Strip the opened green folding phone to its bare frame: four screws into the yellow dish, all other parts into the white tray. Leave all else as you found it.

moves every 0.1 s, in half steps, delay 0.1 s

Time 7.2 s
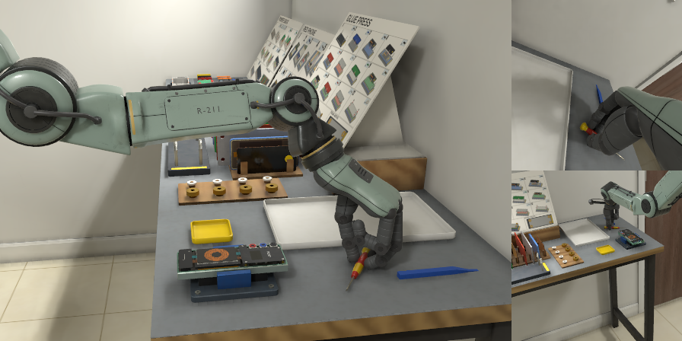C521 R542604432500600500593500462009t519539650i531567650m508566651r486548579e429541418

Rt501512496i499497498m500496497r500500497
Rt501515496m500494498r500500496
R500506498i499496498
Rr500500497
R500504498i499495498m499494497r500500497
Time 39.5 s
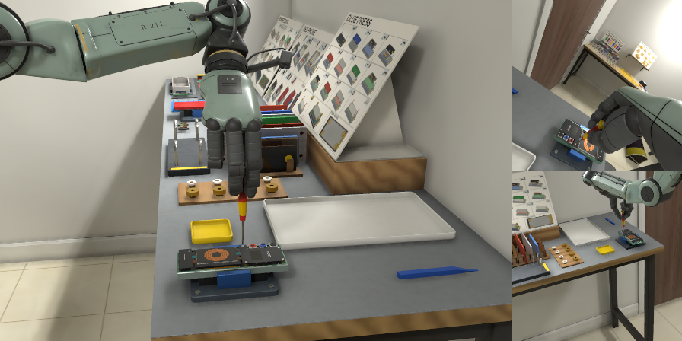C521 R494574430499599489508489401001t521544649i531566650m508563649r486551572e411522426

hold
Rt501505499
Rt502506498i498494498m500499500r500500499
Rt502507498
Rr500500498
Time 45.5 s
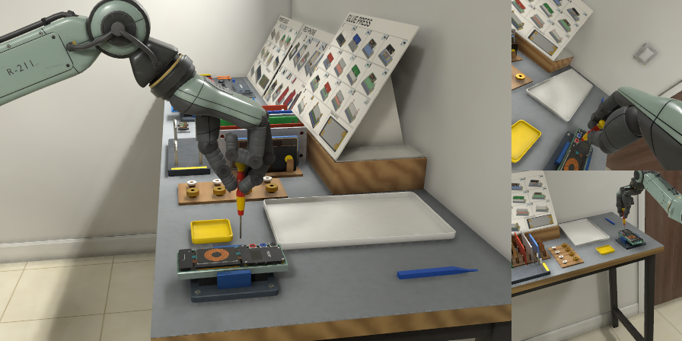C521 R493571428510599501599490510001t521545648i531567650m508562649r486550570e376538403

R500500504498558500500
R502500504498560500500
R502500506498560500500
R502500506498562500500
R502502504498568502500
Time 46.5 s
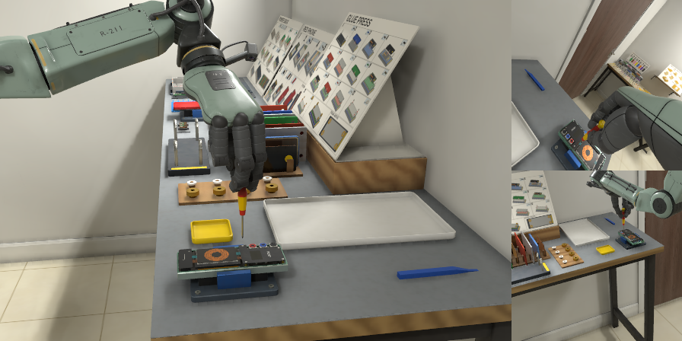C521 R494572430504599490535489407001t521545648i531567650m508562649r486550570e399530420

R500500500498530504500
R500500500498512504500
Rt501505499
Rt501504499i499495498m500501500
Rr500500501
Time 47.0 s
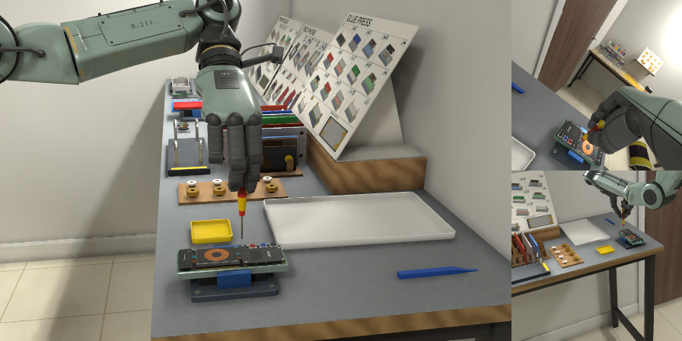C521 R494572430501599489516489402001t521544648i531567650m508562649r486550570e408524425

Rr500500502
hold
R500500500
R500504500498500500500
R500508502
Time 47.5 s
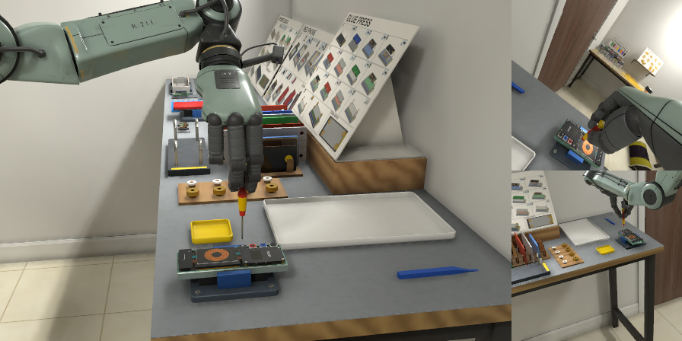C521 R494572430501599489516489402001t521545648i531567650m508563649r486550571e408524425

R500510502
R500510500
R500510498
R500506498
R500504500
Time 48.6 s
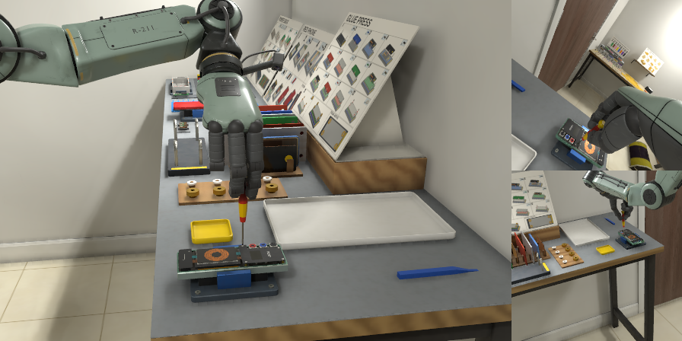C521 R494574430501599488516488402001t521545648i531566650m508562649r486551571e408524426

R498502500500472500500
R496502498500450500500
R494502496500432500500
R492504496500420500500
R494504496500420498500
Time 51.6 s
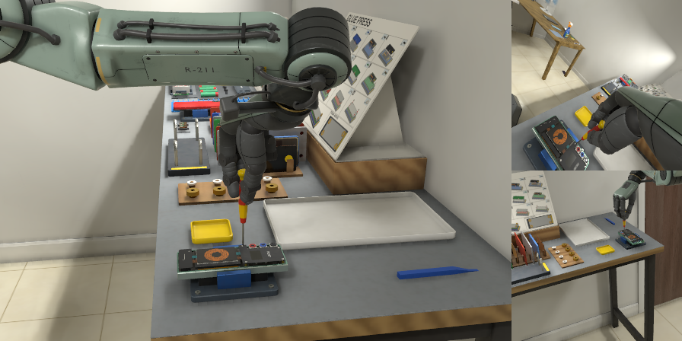C521 R495575427496599512451487586000t522545648i531567650m508562649r486550569e430512398

R500502502500472500500
R500500500
R498494500498508500500
R498490500498520500500
R498490498500538500500t501505499i499494498m500501500
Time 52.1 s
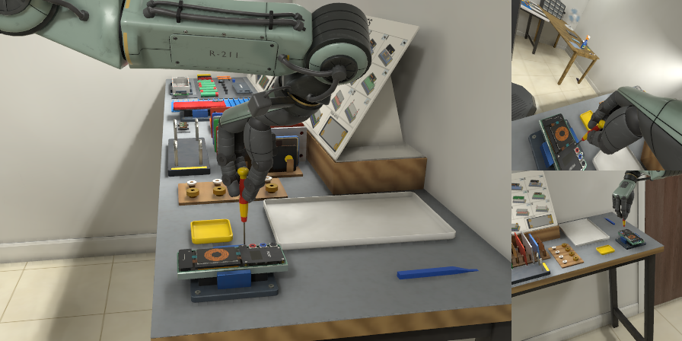C521 R495574427494599510441488580000t522545648i531567650m508562649r486550569e437505400

R498494498502552500500t501506499
R494496498502558500500t501505499
R494496498500562500500t501506498
R494496500500566500500
R496494502500570500500
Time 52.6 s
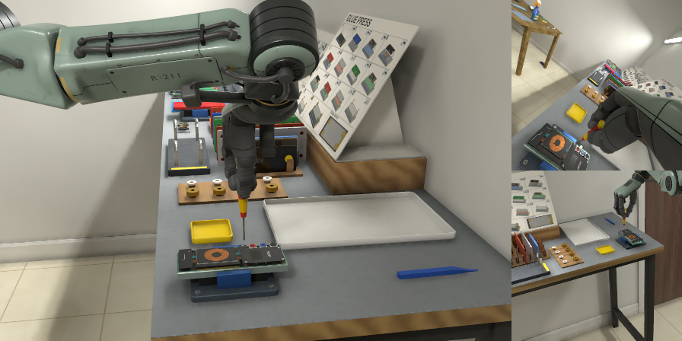C521 R495572427500599512488488599001t521545648i531567650m507563649r486550569e421520397

R496496500500572498500
R494498500502576498500
R492500502502578498500
R494500504500576498500
R496500504500570498500
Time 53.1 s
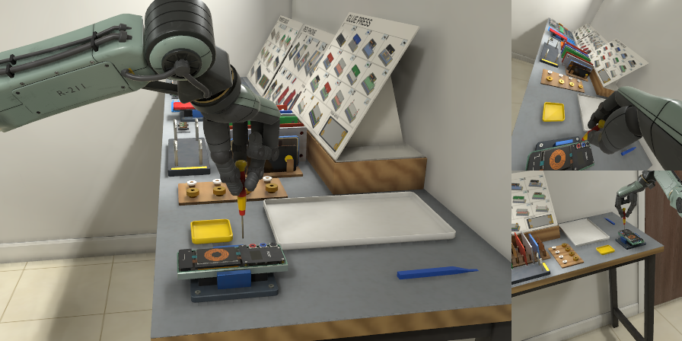C521 R493571427507599509555488583001t521545648i531567650m507563649r486550569e395533398

R498500504500564498500
R498500504500560498500
R498500504498558498500
R498500504498556500500
R500500504500554498500
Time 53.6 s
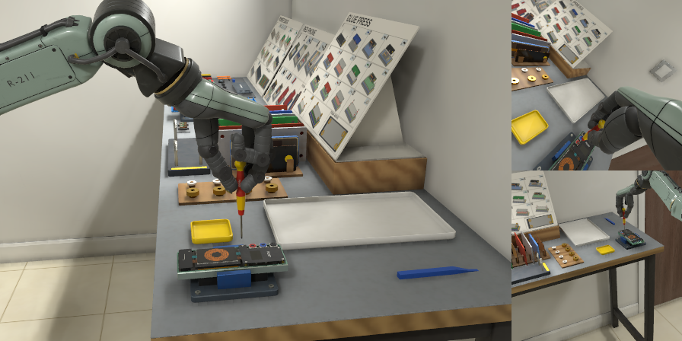C521 R493571428511599504592488538001t521545648i531567650m507563649r486550569e378537401

R500500504498554498500
R500500504498554500500
R500500504498554500500
R502500504498554500500
R502500506498556500500
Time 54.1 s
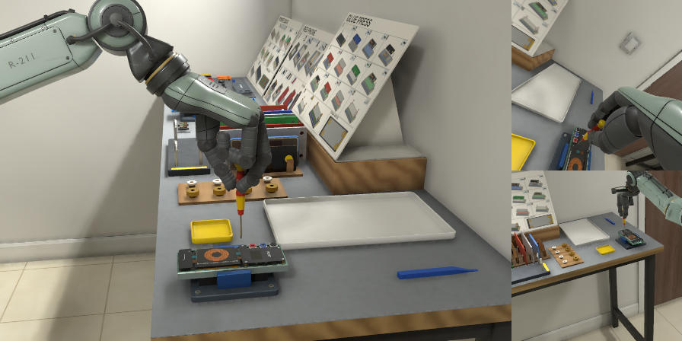C521 R493571428512599498598488487001t521545648i531567650m507563649r486550569e375538404

R502500506498558500500
R502500504498564500500
R504500504500570500500
R504500506500574502500
R506500506498578502500
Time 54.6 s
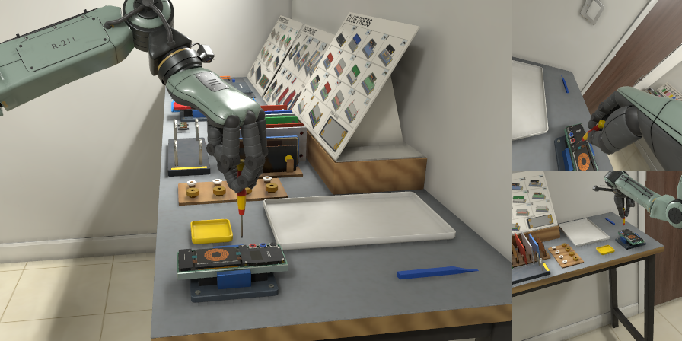C521 R493571429509599492573488433001t521545648i531567650m507563649r486550569e385535412

R506500504498582502500
R504500504498574504500
R504500504500554504500
R502500502500532502500
R500500500500514502500
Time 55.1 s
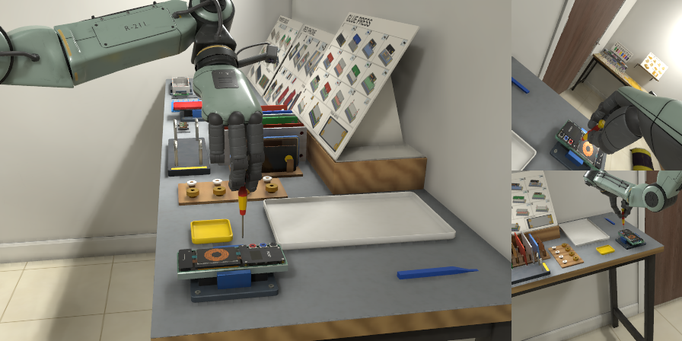C521 R494572430502599488519488403001t521545648i531567650m507563649r486550569e406525425

hold
Rt501503500
Rr500500501
Rt501504499r500500502
Rm501501501
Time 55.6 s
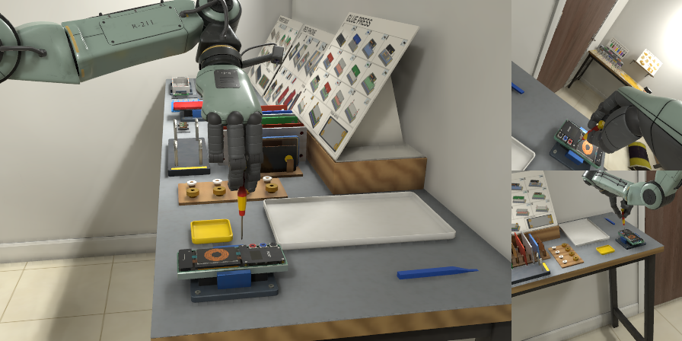C521 R494572430501599488516488402001t521544649i531566650m507563649r486550570e408524426

R500502498
R498504498504500498500
R498508498506500498500
R500510498
R500510500
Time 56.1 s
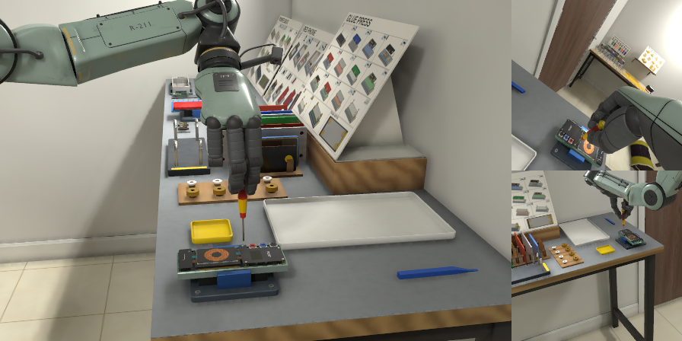C521 R494573430502600490516490402001t521544649i531566650m508563650r486550571e408524425

R500510500
R500508500
hold
Rm500499500
Ri499495499
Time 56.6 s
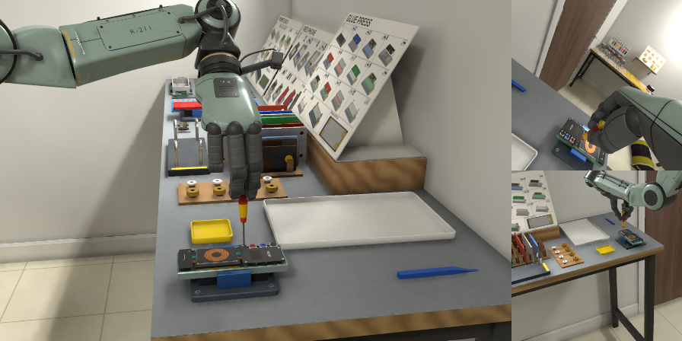C521 R494575430502600490516490402001t521544648i531566650m508563650r486550571e408524425

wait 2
Rt501505499i498495498
R500498500t501507498i498494497r500500499
R500490500t502507498i498494498
R500484500t501505499i499495499m500501500
R500486502
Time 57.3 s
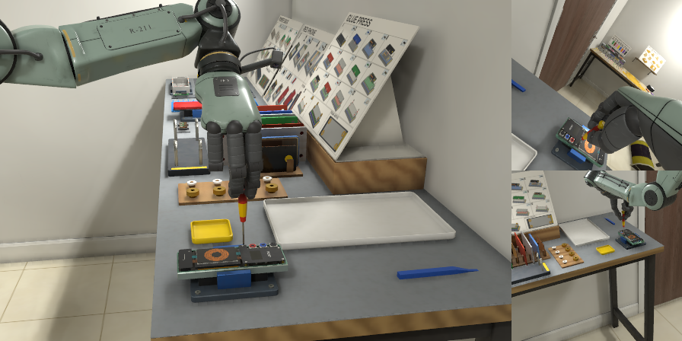C521 R494574430501600490516490402001t521544649i531566650m508562650r486550571e408524425

R500492502i499495498r500500501
Rt501504499
hold
hold
R500508498
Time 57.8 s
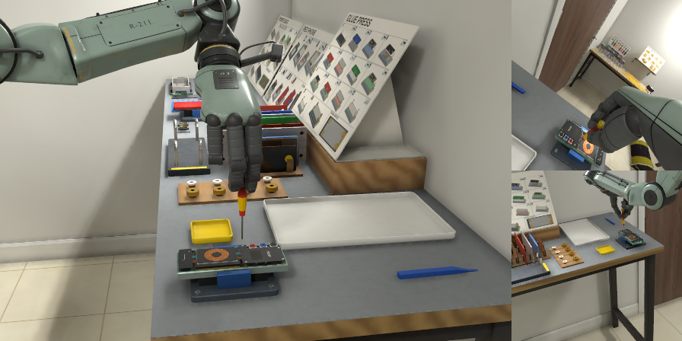C521 R494572430502600490516490402001t521544649i532566650m508563650r486550571e408524425

R500514498498500498500
R498514500
R498510500
R500506500
hold
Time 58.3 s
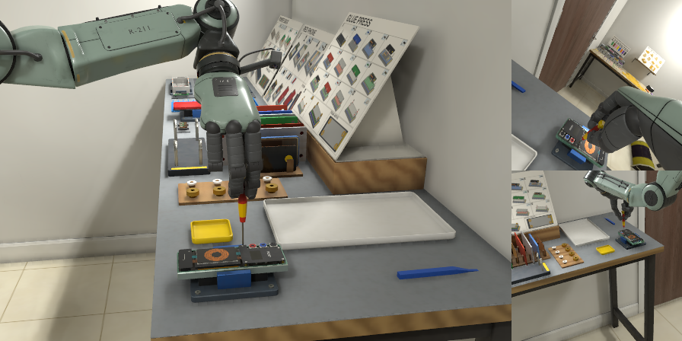C521 R494574430503599490516489402001t521544649i532566650m508563649r486551571e407525425

Rt501505498i498494498m500499500
Rt501506498r500500499
hold
Rr500500498
R498504498500496500500t502506498
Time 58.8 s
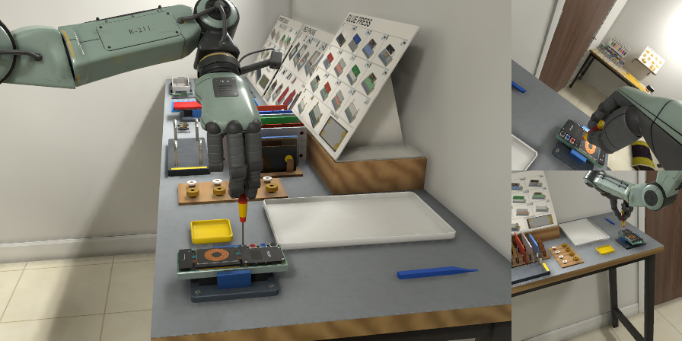C521 R494574430503599490516489402001t521545648i531566650m508562649r486551571e407524425

R498504498500478500500
R496504498500456502500
R494504498500434502500
R494504496500420500500
R494504494500418498500
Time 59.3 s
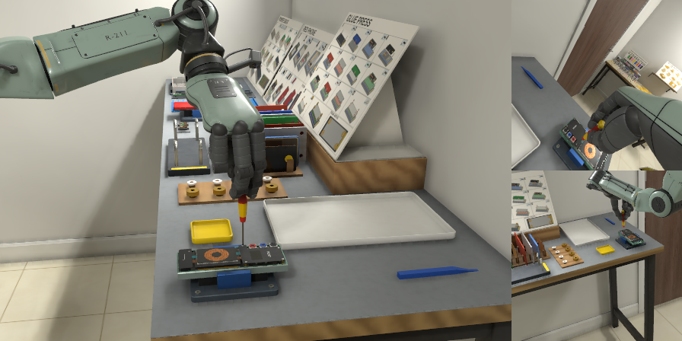C521 R494575430505599491545490412001t522544648i531566650m508562649r486550569e398530420

R496504494502424498500
R498504494502428500500
R498504496500432500500
R498504496500438498500
R498504496502444498500
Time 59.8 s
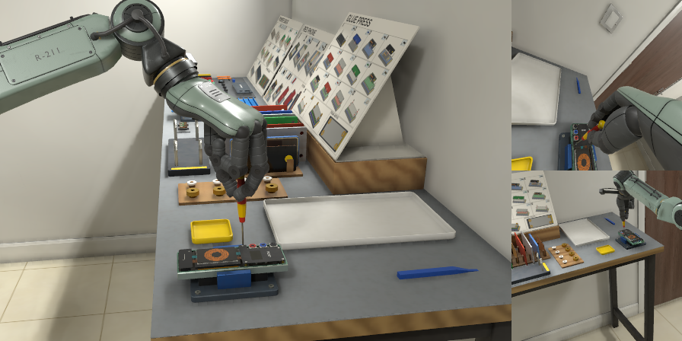C521 R493574429509600496592490463001t522545648i531566650m508562649r486550569e380537407

R498504496502444500500
R500504496500444500500
R502504494500446500500
R502504496502446500500
R502504496502446500500
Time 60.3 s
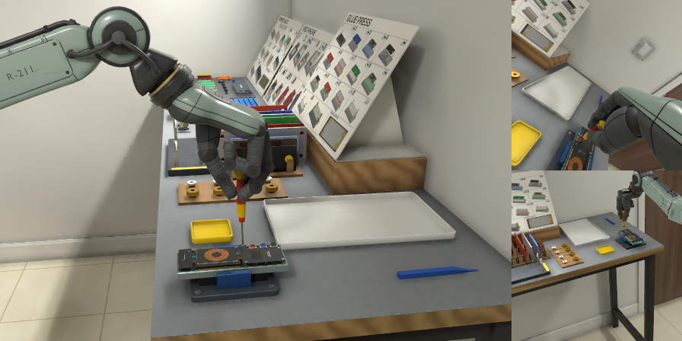C521 R493574428510599501598490514001t522544648i531566650m508562649r486550569e375538403

R502504496500444500500
R502504496500442500500
R502504496502440500500
R504504496502438502500
R504504496500434502500
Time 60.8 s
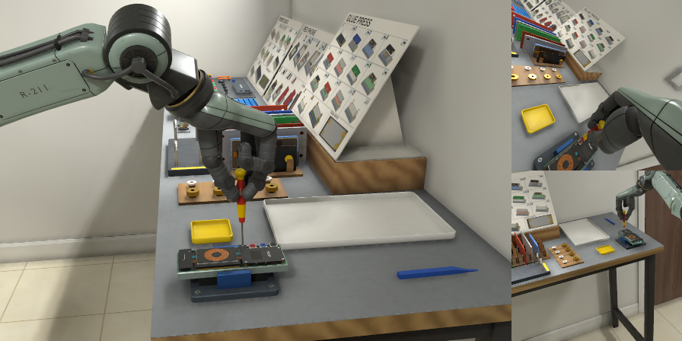C521 R493574427508599507577489563001t522545648i531566650m508562649r486550569e384536400

R504504496500426502500
R506504498500422502500
R506504500500422502500
R506504498500422502500
R504504500500426502500
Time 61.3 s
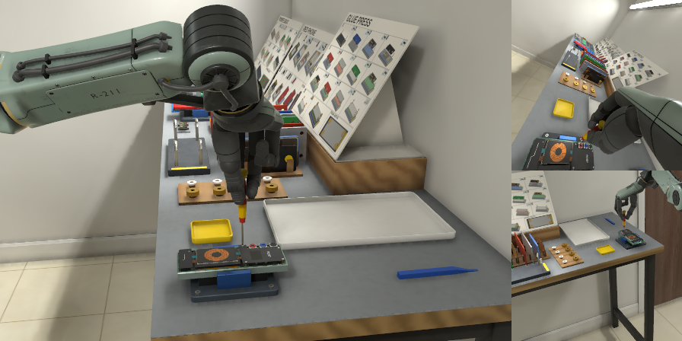C521 R494574427502599510519490598001t522545648i531566650m508562649r486550569e407528397

R504504502500432502500
R504502502500436502500
R504504502500438500500
R504504502498442500500
R502502502498450502500
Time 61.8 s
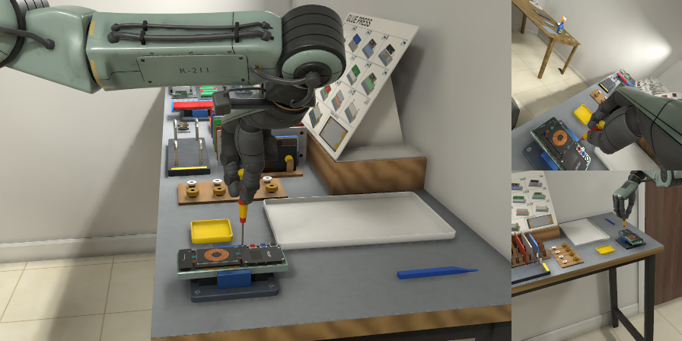C521 R495575427496599510457489590000t522545648i531566650m508562649r486550569e431512398

R500502502500470502500
R500502502500490500500
R498496500498504500500
R498490498498514500500
R500490498500532500500t501505499m500501500
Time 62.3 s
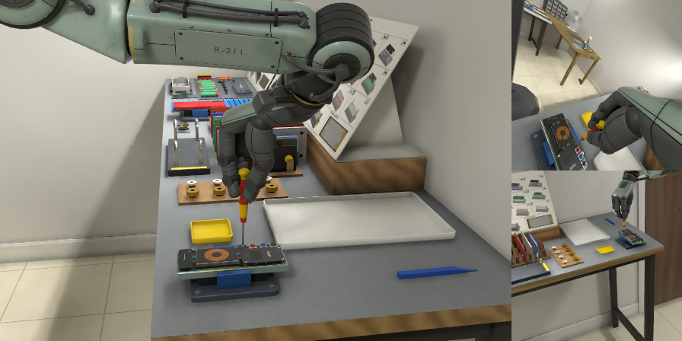C521 R495574428493599508438489578001t522544648i531566650m508562649r486550569e438504401

R498494498500548500500t500504499i499495498r500500501
R494496498500556500500t500505499i499494498
R494496498500562498500t501506498
R496496498502566498500
R496496500502570500500i498494498m500499500r500500499
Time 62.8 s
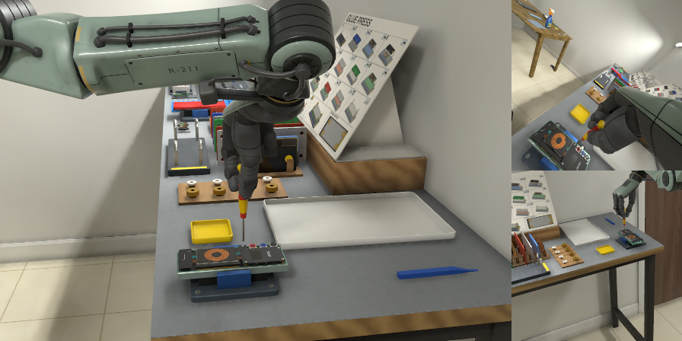C521 R495572427497600509478490597001t521544648i532566650m508563649r486550570e423518397

R494496500500576500500
R494498500500582498500
R494498502500582498500
R494498502500576498500
R496500502500572498500
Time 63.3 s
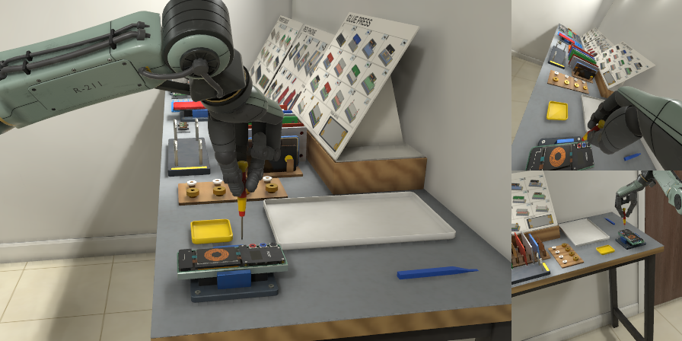C521 R494571427504600509548490587001t521545648i531566650m508562649r486550569e397532398

R498502504500568498500
R498500504500564498500
R498500504498560498500
R498502504498556500500
R498502504498556500500
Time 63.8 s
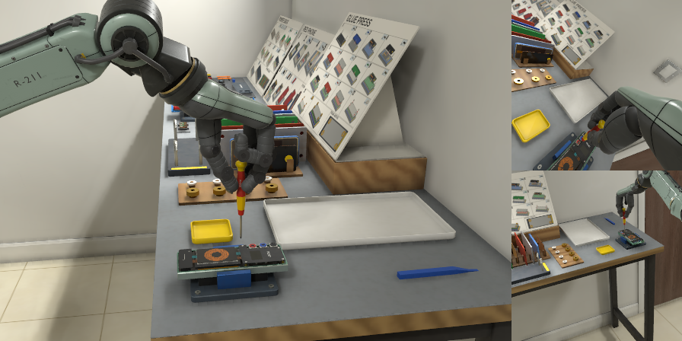C521 R493571428509599505590490541001t521545648i531566650m508562649r486550569e379537401

R500500504498556498500
R500500504498554498500
R500500504498554500500
R500500504500556500500
R502500504498560500500
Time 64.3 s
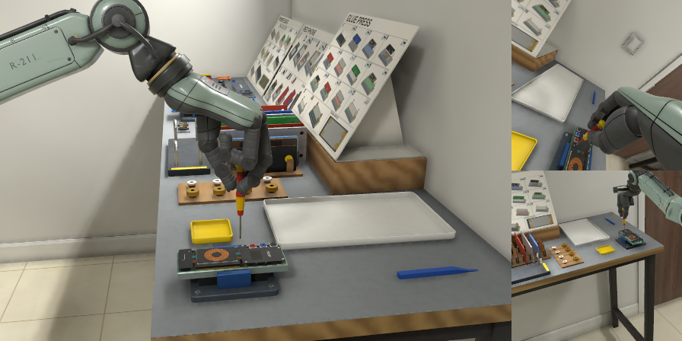C521 R493571428510599500599490490001t521545648i531566650m508562649r486550569e376538404

R502500504498562500500
R502498506498564500500
R502500506498572502500
R504500506498578502500
R506500506498580502500
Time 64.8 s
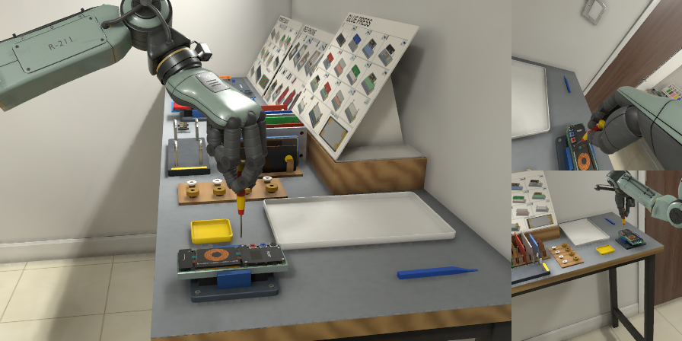C521 R493571429509599494575490434001t521545648i531566650m508562649r486550569e386535412

R506500504500582502500
R504498504500578502500
R502500502498558502500
R502502502498534504500
R500500500500516504500
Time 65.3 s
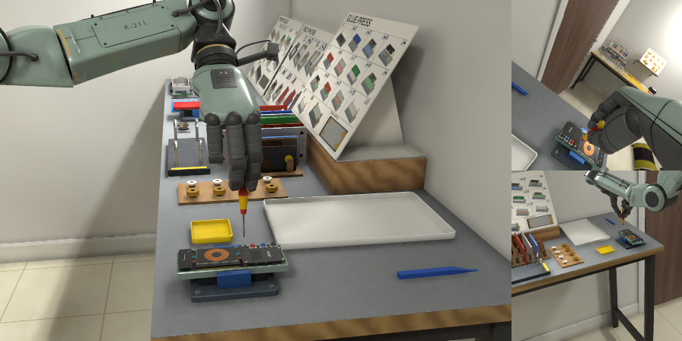C521 R494572430504599490515489402001t521545648i531566650m508562649r486550569e407525425

hold
Rt501505499
Rt500504499i499495498m500501500r500500501
Rr500500502
hold
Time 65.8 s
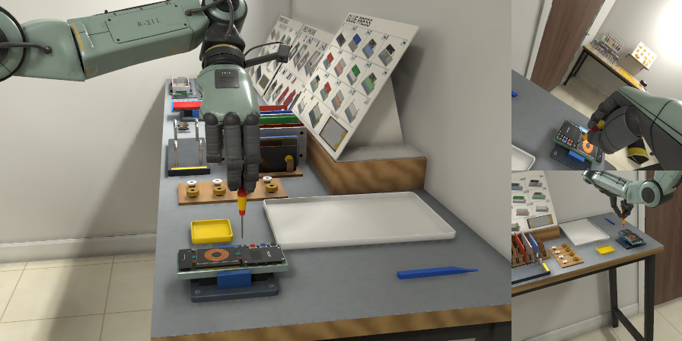C521 R494572430501599489508489401001t521544648i531566650m508562649r486550569e410522426

R500502500
R500506500498500500500
R502508500498500502500
R502510500498500502500
R502510500
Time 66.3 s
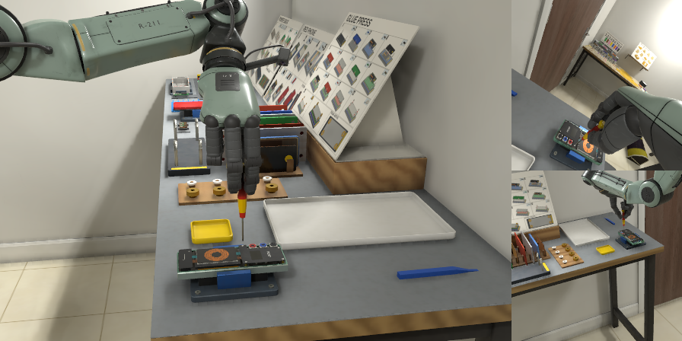C521 R494573430500599488508488401001t521544648i532566650m508563649r486550571e411522426

R500510500
R500506500
R498504500
Rt502505499
R500504500t502506499m500499500
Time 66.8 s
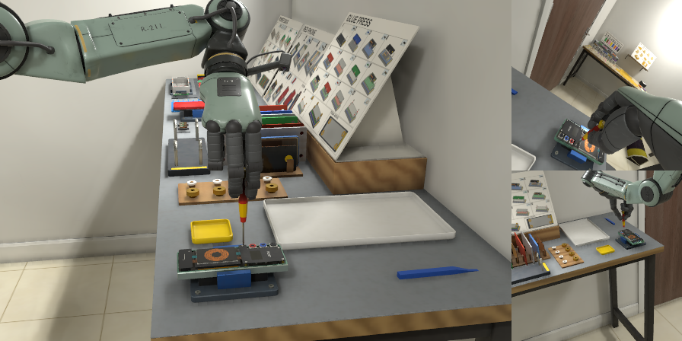C521 R494575430500599488508488401001t521544648i531566650m508563649r486550571e411522427

Ri498494499r500500499
Ri498494498
Rr500500498
Rt502506498
hold
